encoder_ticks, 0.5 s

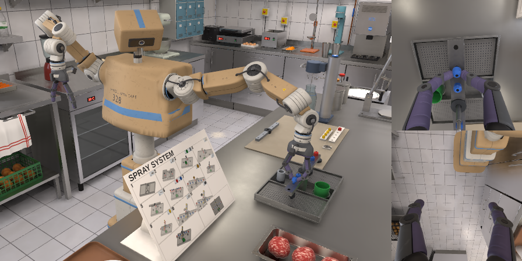R joints 149 27 -110 119 -71 49 92, 288 -192 289, 0 0 -100, 0 100 0, 126, tips 0 -74 146, 0 74 147. L joints 44 118 -83 59 -64 39 130, 8 767 111, 9 0 -100, -3 -100 0, 12, tips 0 15 145, 0 -13 146. Torso joints 551. Base. Camera 1123 1075 774, -76 -52 -40, -57 82 1
3746,2350,800,3407,1244,2607,3100,126,0,-74,146,0,74,147,2551,3389,1101,2716,1316,2493,3525,12,0,15,145,0,-13,146,551,0,0,2048

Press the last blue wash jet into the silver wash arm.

3749,2350,801,3407,1243,2609,3099,126,0,-74,146,0,74,147,2131,3312,1385,2680,1249,2456,3596,1,0,-9,132,0,22,124,550,0,0,2048
